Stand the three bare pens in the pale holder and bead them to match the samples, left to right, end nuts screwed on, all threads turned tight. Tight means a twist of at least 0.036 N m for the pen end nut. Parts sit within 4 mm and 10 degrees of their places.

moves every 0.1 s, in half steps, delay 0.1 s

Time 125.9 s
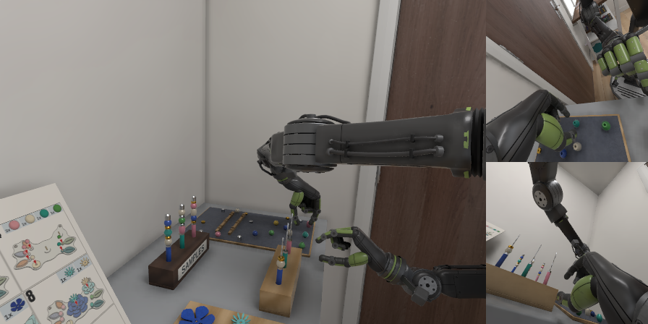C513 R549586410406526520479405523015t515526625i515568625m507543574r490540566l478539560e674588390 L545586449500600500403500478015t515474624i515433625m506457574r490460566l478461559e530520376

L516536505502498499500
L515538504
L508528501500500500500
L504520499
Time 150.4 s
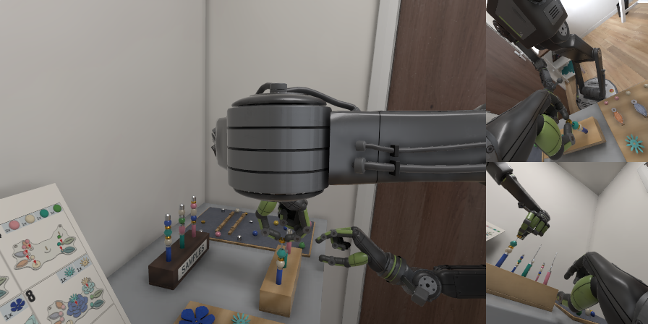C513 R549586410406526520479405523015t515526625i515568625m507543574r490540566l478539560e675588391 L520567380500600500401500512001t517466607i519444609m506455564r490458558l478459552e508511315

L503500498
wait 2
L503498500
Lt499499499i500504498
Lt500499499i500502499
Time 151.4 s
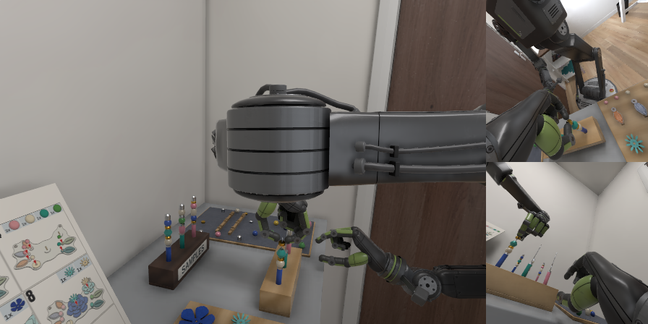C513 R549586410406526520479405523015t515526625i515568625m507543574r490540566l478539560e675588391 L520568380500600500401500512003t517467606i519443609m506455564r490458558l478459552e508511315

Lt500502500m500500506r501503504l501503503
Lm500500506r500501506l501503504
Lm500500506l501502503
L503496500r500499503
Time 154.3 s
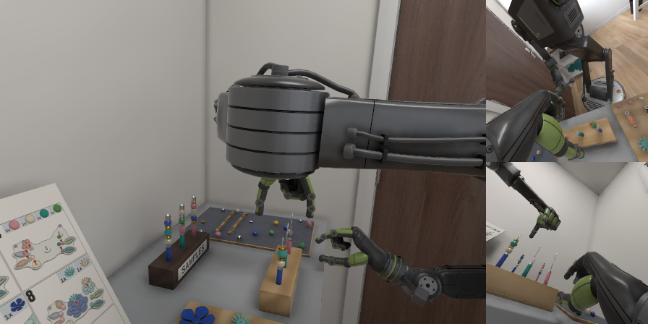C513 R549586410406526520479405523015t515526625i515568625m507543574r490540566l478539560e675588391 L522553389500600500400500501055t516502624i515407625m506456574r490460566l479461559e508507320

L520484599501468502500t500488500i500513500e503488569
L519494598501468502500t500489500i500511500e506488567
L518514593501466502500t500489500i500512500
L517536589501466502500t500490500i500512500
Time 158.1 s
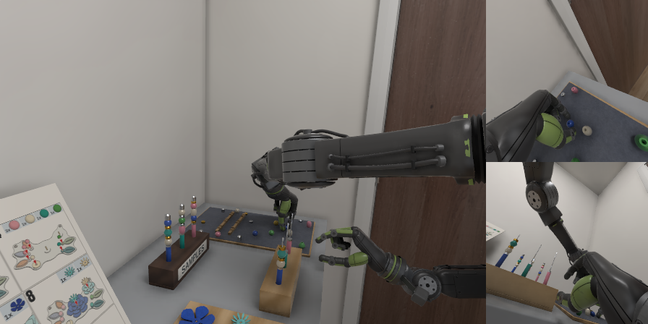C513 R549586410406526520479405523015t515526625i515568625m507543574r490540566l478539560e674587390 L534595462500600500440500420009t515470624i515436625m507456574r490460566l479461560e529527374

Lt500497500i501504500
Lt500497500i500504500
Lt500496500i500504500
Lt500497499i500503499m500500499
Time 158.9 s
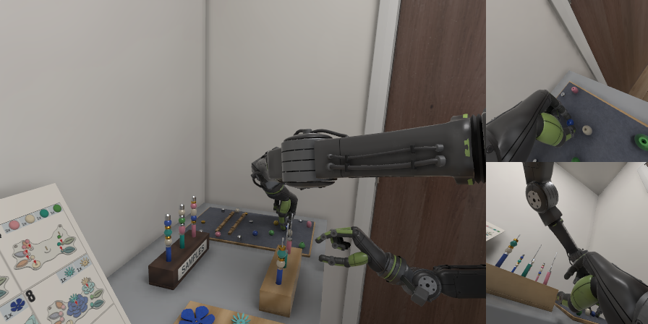C513 R549586410406526520479405523015t515526625i515568625m507543574r490540566l478539560e674587390 L534595462500600500440500420003t515466624i516440625m507456572r490460564l479461557e529526374

L502476499m500500497l500500498
L500468493500502500500
L497456472500510500500m500500497r500499498l500499498e476472480
L494448447500520500500e463466463
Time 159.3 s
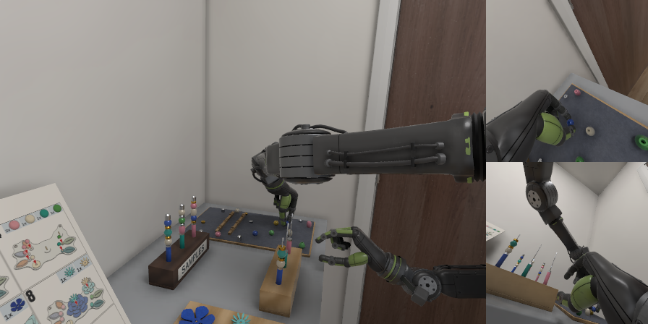C513 R549586410406526520479405523015t515526625i515568625m507543574r490540566l478539560e674587390 L534590462500600500440501420003t515466624i516440626m507456569r490460561l479461555e528524373

L490438431500528500500e459466450
L489432419500532500500
L488428415499534498500
L487428418499534498500
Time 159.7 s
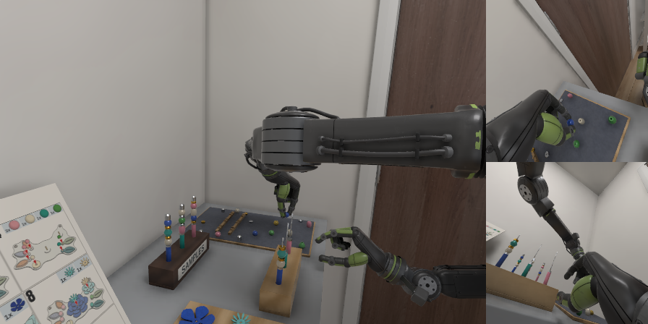C513 R549586410406526520479405523015t515526625i515568625m507543574r490540566l478539560e675588390 L532580451500600501428500431003t515466624i516440626m507456567r490459559l479459554e518516361

L487430418497534500500
L488432415497534500500e479468446
L488432412499534498500e482470444
L487436411499534498500e486474446
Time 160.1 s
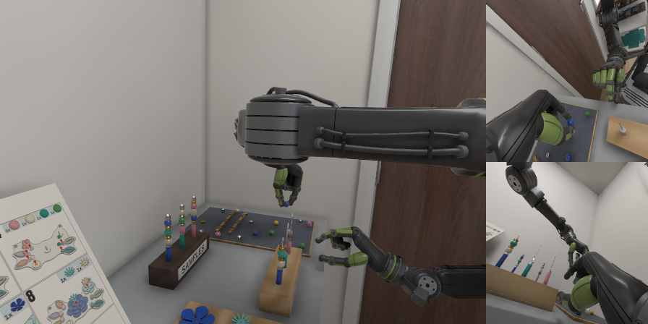C513 R549586410406526520479405523015t515526625i515568625m507543574r490540566l478539560e675588390 L528563430500600501411500454003t515466624i516440626m507456567r490459559l479459554e512509348

L486446409497534500500
L485460405497534500500
L486480402499534498500
L485502397499534498500
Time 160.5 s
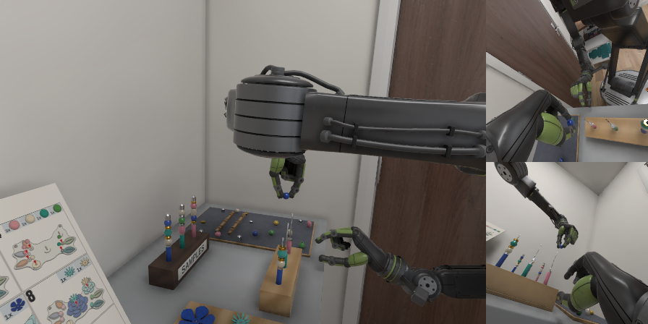C513 R549586410406526520479405523015t515526625i515568625m507543574r490540566l478539560e675588390 L524552410500600501403500478003t515466624i516440626m507456567r490459559l479459554e509505335

L484512393497534500500
L484512396498534501500
L489510417500528500500e503502446
L494508440499520498500e503498463
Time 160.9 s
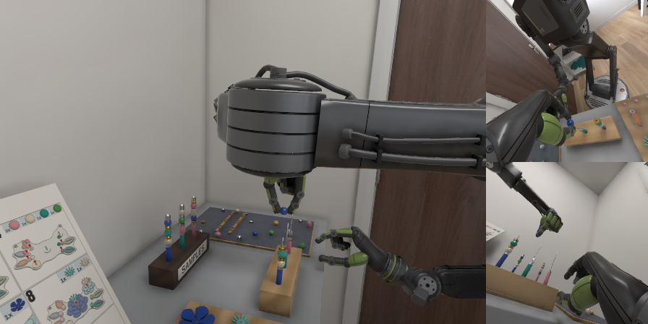C513 R549586410406526520479405523015t515526625i515568625m507543574r490540566l478539560e675588391 L521553390500600501400500499003t515466624i516440626m507456567r490459559l479459554e508507320

L498504470
L501500492497504500500
hold
L503498500
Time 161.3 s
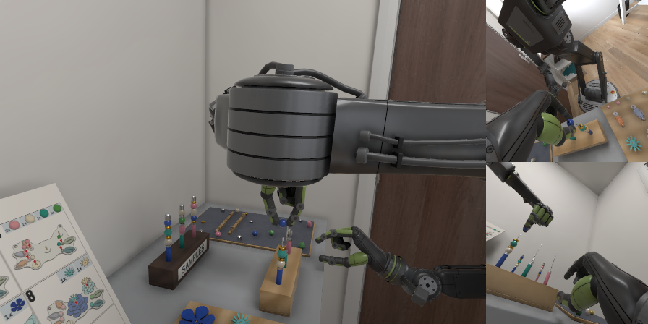C513 R549586410406526520479405523015t515526625i515568625m507543574r490540566l478539560e675588391 L519555379501600500401501512003t515466624i516440626m507456567r490459559l479459554e508507315

hold
hold
hold
hold
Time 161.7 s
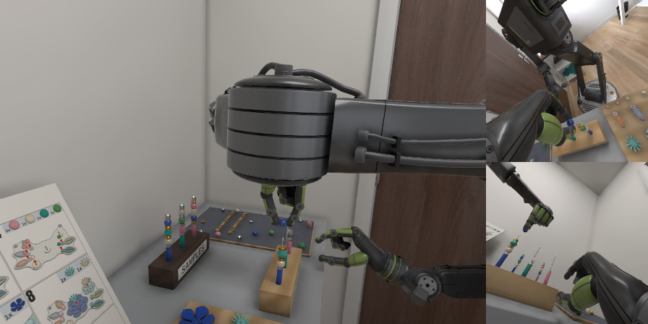C513 R549586410406526520479405523015t515526625i515568625m507543574r490540566l478539560e675588391 L519555379501600500401501512003t515466624i516440626m507456567r490459559l479459554e508507315

L503508498
L505520496
L503520498
L503514498
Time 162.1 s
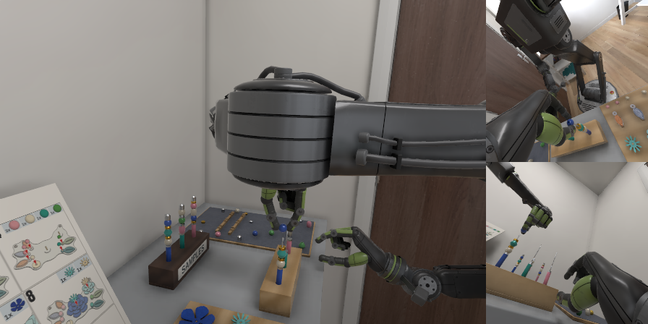C513 R549586410406526520479405523015t515526625i515568625m507543574r490540566l478539560e675588391 L519558379501600500401501512003t515466624i516440626m507456567r490459559l479459554e508508315

L503510500
L503508500
L504504499
hold
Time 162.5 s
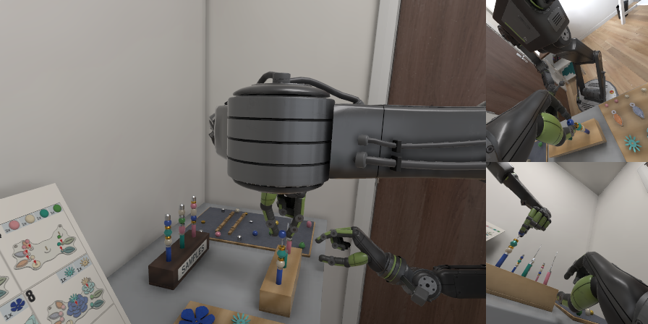C513 R549586410406526520479405523015t515526625i515568625m507543574r490540566l478539560e674588391 L519561379501600500401501512003t515466624i516440626m507456567r490459559l479459554e508509315

hold
hold
L503504500
L503510500
L503510500
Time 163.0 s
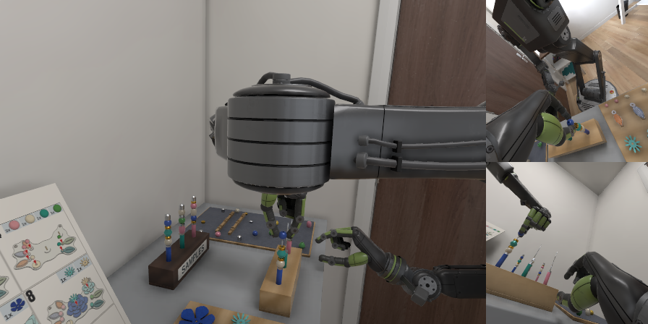C513 R549586410406526520479405523015t515526625i515568625m507543574r490540566l478539560e674588391 L519562379501600500401501512003t515466624i516440626m507456567r490459559l479459554e508509315

L502510499
L502508499
L503504500
hold
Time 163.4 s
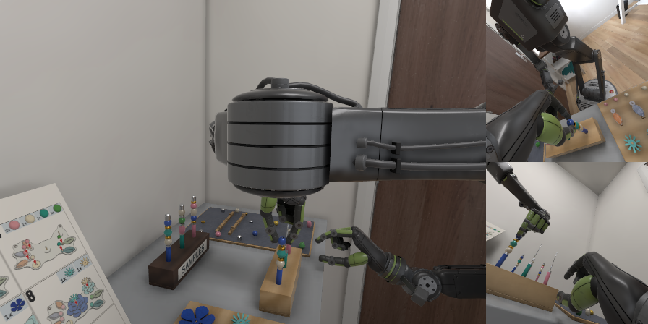C513 R549586410406526520479405523015t515526625i515568625m507543574r490540566l478539560e674588391 L519564379501600500401501512003t515466624i516440626m507456567r490459559l479459554e508510315

hold
hold
Lt500497499i501503499
Lt500501500i500501500
Lt500502500i500498500
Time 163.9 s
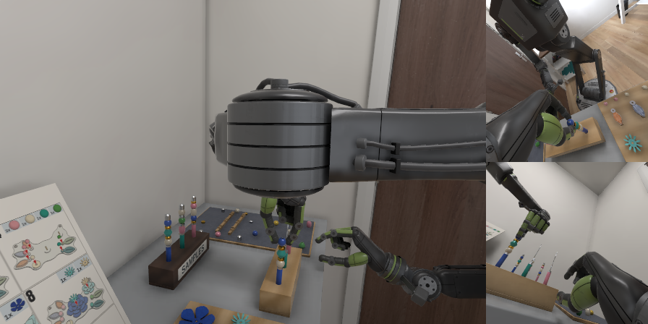C513 R549586410406526520479405523015t515526625i515568625m507543574r490540566l478539560e675588391 L519565379501600500401501512003t515466624i516440626m507456567r490459559l479459554e508510315

Lt500504500i499496500
Lt500506500i499493500m500500502r500500502l500501501
Li499494500m500500504r500501504l500500502
Li500497500m500500505r500501504l500500503
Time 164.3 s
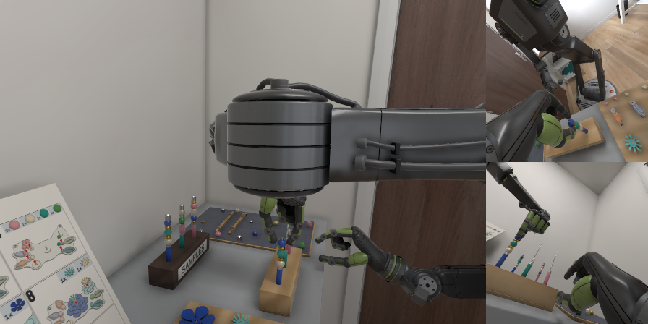C513 R549586410406526520479405523015t515526625i515568625m507543574r490540566l478539560e675588391 L519565379501600500401501512009t515470625i515436626m507456567r490459560l479459554e508510315

Lm499500505r500500504l500500503
Lr500500502
Lr500500502l500500502
Lm500500501l500500501
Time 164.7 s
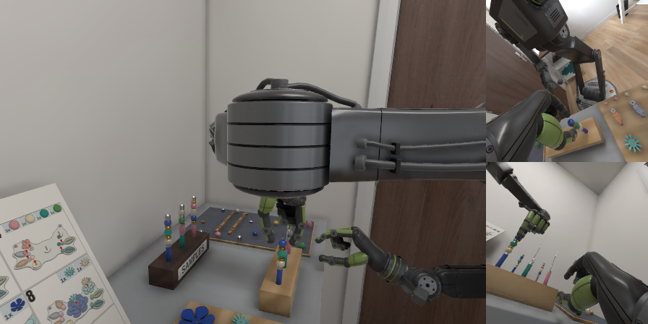C513 R549586410406526520479405523015t515526625i515568625m507543574r490540566l478539560e674588391 L519565379501600500401501512014t515473625i515433626m506456573r491460565l478460558e508510315

L503496498
L503492498l500501501
L503486500
L503474500
L503460500
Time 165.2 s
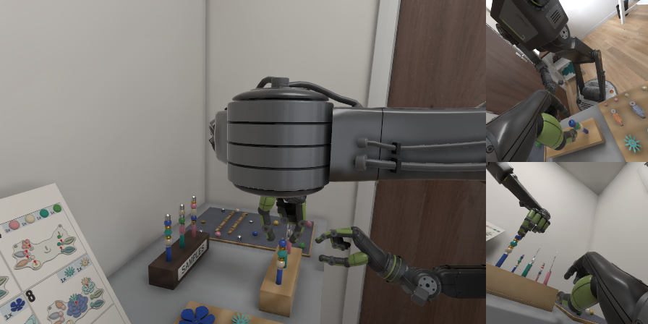C513 R549586410406526520479405523015t515526625i515568625m507543574r490540566l478539560e674588391 L519563379501600500401501512014t515473625i515433626m506457574r491460566l478461559e508510315

L502458499
L503470498
L504482499
hold
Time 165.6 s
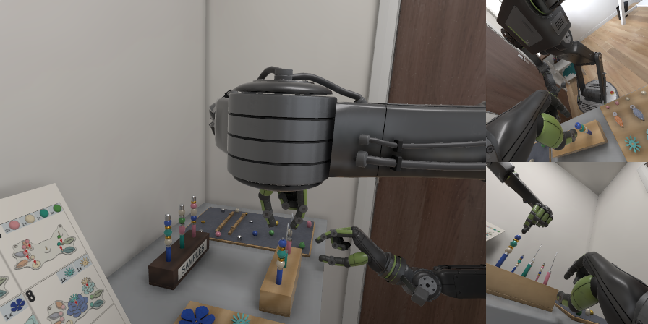C513 R549586410406526520479405523015t515526625i515568625m507543574r490540566l478539560e674588391 L519556379501600500401501512014t515473625i515433626m506457574r491460566l478461559e508508314

L503496500
hold
hold
L514492529501492502500
L526486563501484502500e497490544
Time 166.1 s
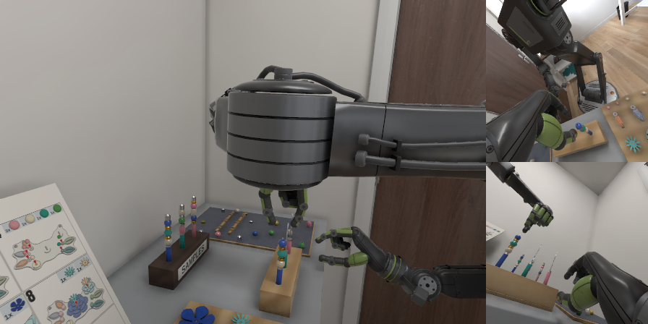C513 R549586410406526520479405523015t515526625i515568625m507543574r490540566l478539560e674588391 L520555380501600500401501511014t515473625i515433626m506457574r491460566l478461559e508508315

L533482583500478500500e498484558
L537480592500476500500e500490564
L538482593501476502500e502496565
L538486593501476502500e506494567
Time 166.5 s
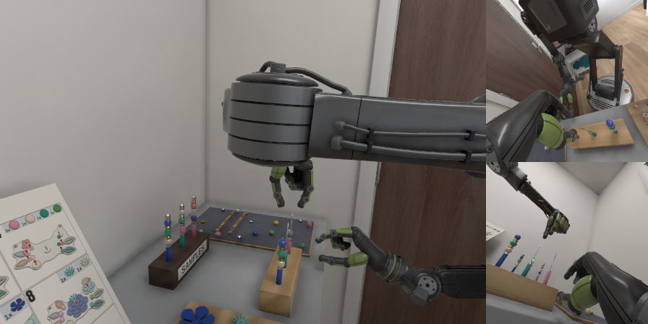C513 R549586410406526520479405523015t515526625i515568625m507543574r490540566l478539560e675588391 L526552399500600500400500495014t515473625i515433626m506457574r491460566l478461559e508506327

L537500592501474502500e509498567
L537514592501474502500e512504565
L536530587503476500500e514510564
L534542584503476500500e516516560
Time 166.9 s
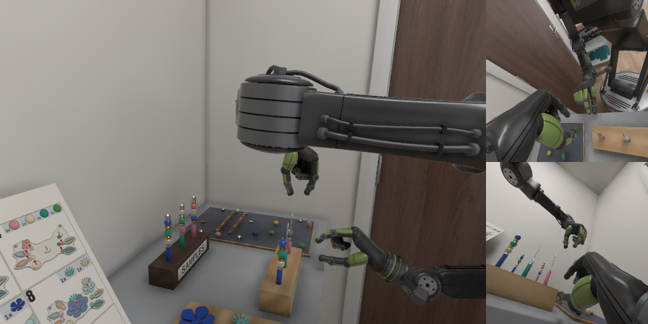C513 R549586410406526520479405523015t515526625i515568625m507543574r490540566l478539560e675588390 L534553419500600500403500476014t515473625i515433626m506457574r491460566l478461559e510505342

L533550583501474502500e519522560
L533552583501474502500e523524560
L533554580503476500500e526524560
L532556578503476500500
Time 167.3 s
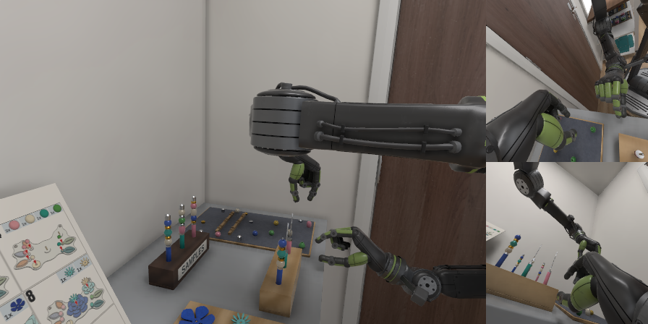C513 R549586410406526520479405523015t515526625i515568625m507543574r490540566l478539560e674588390 L541564438500600500409500458014t515473625i515433626m506457574r491460566l478461559e515509356

L532556578501476502500
L532556578501476502500
L532558578501474502500
L531556577501476502500
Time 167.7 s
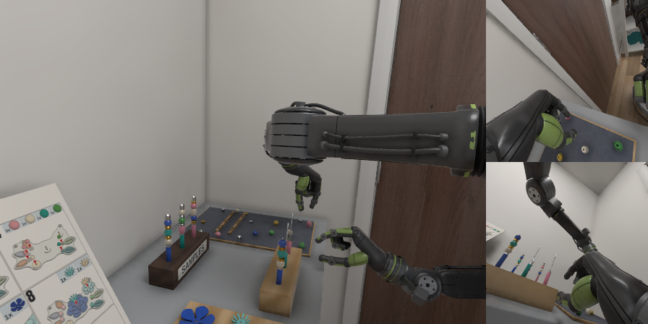C513 R549586410406526520479405523015t515526625i515568625m507543574r490540566l478539560e675588390 L547576455500600499418500442014t515473625i515433626m506457574r491460566l478461559e523515369

L525546561503480500500
L519532543503486500500
L510516520501492502500
hold
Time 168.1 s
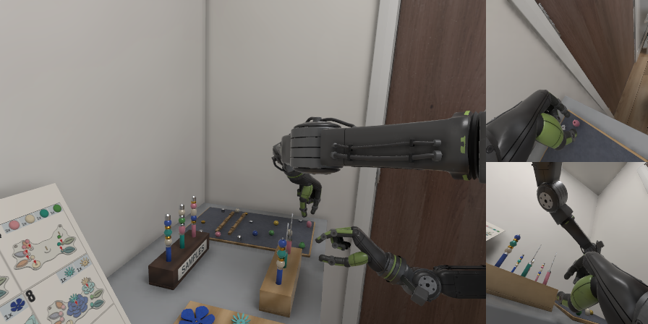C513 R549586410406526520479405523015t515526625i515568625m507543574r490540566l478539560e675588390 L552585468500600500426500432014t515473625i515433626m506457574r491460566l478461559e534522380

hold
hold
hold
hold
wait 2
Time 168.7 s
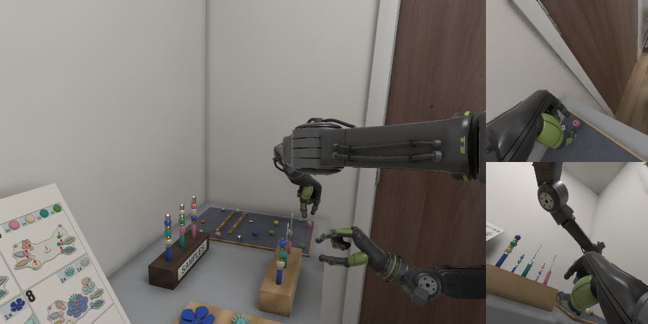C513 R549586410406526520479405523015t515526625i515568625m507543574r490540566l478539560e675588390 L552586468500600500427500432014t515473625i515433626m506457574r491460566l478461559e534522381

hold
L502498499
L503502500e507496503
L508518504
L511532509
L509538506
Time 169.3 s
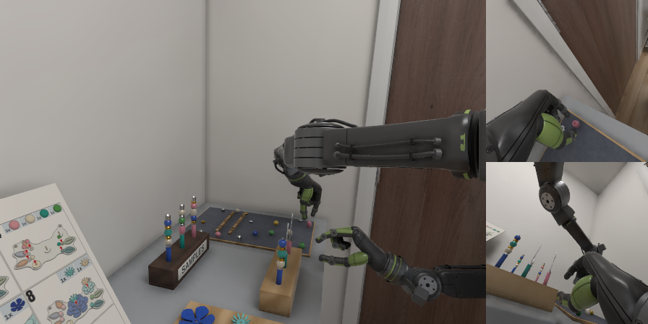C513 R549586410406526520479405523015t515526625i515568625m507543574r490540566l478539560e674588390 L553589468500600500427500432014t515473625i515433626m506457574r491460566l478461559e536522382

L506528501
L502518499
L500512497
hold
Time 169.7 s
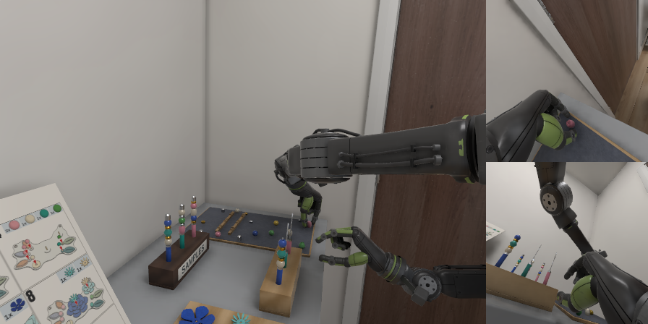C513 R549586410406526520479405523015t515526625i515568625m507543574r490540566l478539560e674588390 L553595469500600500427500432014t515473625i515433626m506457574r491460566l478461559e539527383

L502502496
L503502498500500500500
hold
Lt500494500i500506500
L502498496
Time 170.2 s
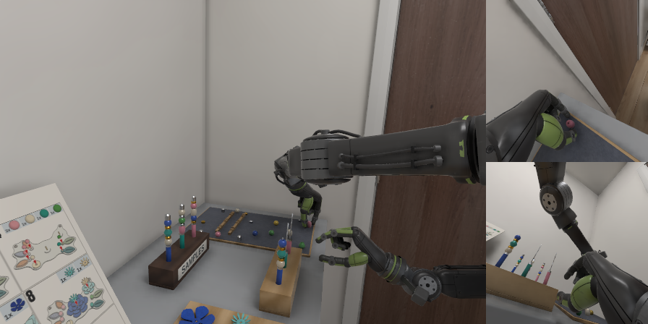C513 R549586410406526520479405523015t515526625i515568625m507543574r490540566l478539560e674588390 L553595469500600500427500432014t515473625i515433626m506457574r491460566l478461559e539527383

L500496497i500506500
L499496496t500495500i501508500
Lt500495500i501507500
Lt500497500i500504500
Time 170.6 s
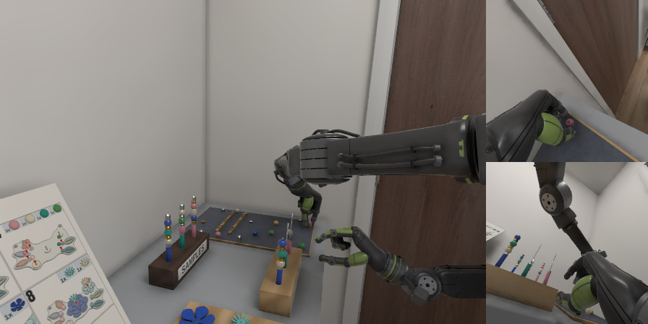C513 R549586410406526520479405523015t515526625i515568625m507543574r490540566l478539560e674588390 L553595469500600500427500432005t515467625i516439626m506456574r491460566l478461559e539527383

Lt501496498i501506497
Lt501494498i501508497m500500497r499500497l501500498
Lt501491497i502508497
Li501508498m500500497r500500497l501500497
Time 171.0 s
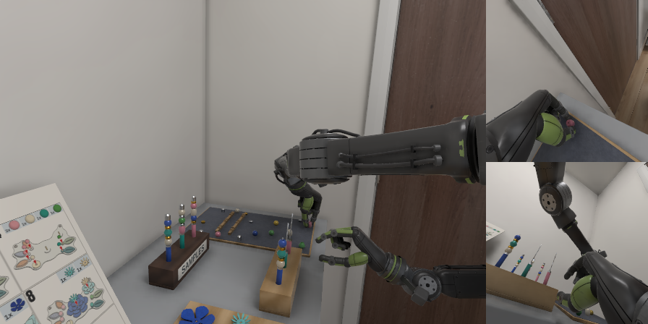C513 R549586410406526520479405523015t515526625i515568625m507543574r490540566l478539560e674588390 L553595469500600500427500432003t515467625i516442626m506456572r490460564l479461558e539527383

L502496499m500500497r500500497
L502490499t501492498m500500497l500500498
L502484499
L502476499m500500497r500499498l500499498
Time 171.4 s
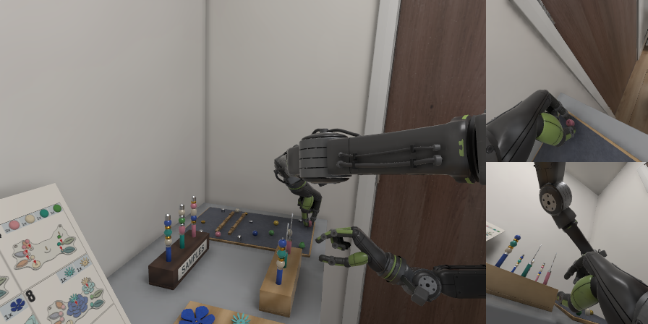C513 R549586410406526520479405523015t515526625i515568625m507543574r490540566l478539560e674588390 L553594469500600500427500432003t515467625i516442626m506456569r490460561l479461555e539527383

L501468494
L493460473500508500500
L482454451500514500500e454468464
L475448434500518500500
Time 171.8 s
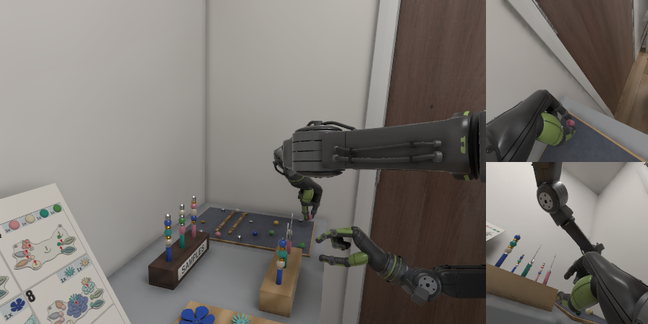C513 R549586410406526520479405523015t515526625i515568625m507543574r490540566l478539560e674588390 L552587466500600500424500435003t515467625i516442626m506456567r490459560l479460554e535523380

L472442427500522500500
L471440422500522500500
L471440422499522498500
L471442422497524500500e466472446
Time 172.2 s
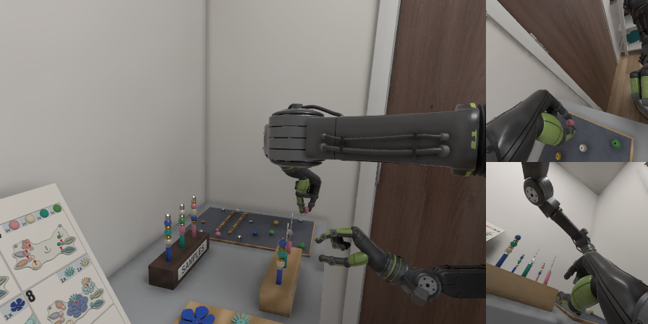C513 R549586410406526520479405523015t515526625i515568625m507543574r490540566l478539560e674588390 L545575450500600501415500447003t515467625i516442626m506456566r490459559l479460554e522516368

L471442422497524500500e469468443
L471444422499522498500e472472441
L471448419499522498500
L470446418498524501500
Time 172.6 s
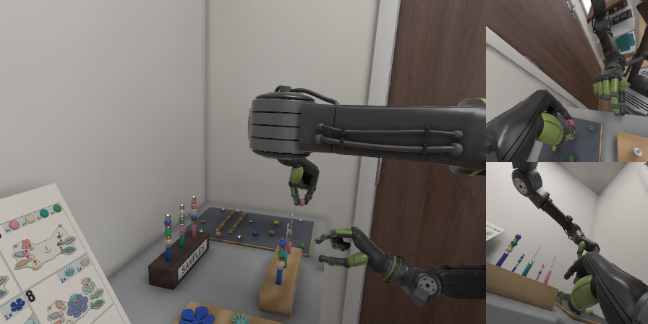C513 R549586410406526520479405523015t515526625i515568625m507543574r490540566l478539560e675588390 L538563433500600501408500462003t515467625i516442626m506456566r490459559l479460554e515510355

L469454416497524500500
L469460416499522498500
L467470413499522498500e487490438
L464488410497522500500e490496438
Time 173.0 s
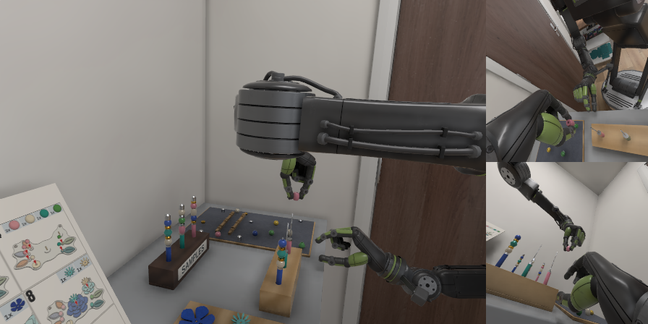C513 R549586410406526520479405523015t515526625i515568625m507543574r490540566l478539560e675588390 L532555417500600501403500476003t515467625i516442626m506456566r490459559l479460554e510507341

L467502413498522501500e493502439
L476510429498518501500e496504454
L482510448497514500500
L493506473
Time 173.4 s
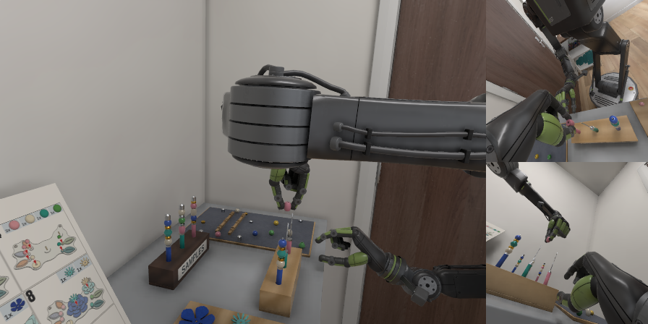C513 R549586410406526520479405522015t515526625i515568625m507543574r490540566l478539560e674587391 L524555397500600501400500493003t515467625i516442626m506456566r490459559l479460554e508506328

hold
hold
hold
hold
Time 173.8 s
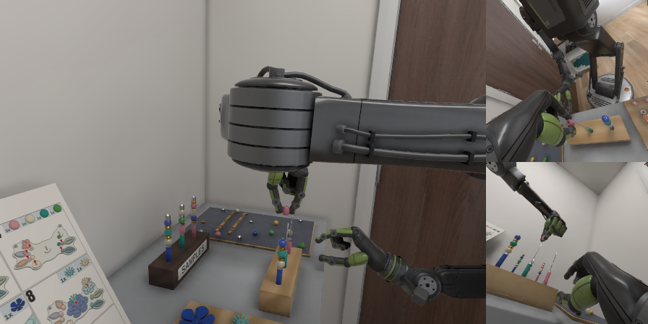C513 R549586410406526520479405523015t515526625i515568625m507543574r490540566l478539560e675588391 L523555396500600500400500495003t515467625i516442626m506456566r490459559l479460554e508507326

hold
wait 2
L510506500
L514514499
L512516499
